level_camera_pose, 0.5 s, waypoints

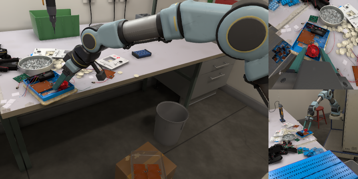R -218 391 589, -56 80 24, 39 0 92, 51. Camera 1180, 5 56 83, 100 -10 0
R445598397444580524539500592051

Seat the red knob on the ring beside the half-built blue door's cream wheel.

R448584396444580524539500592051
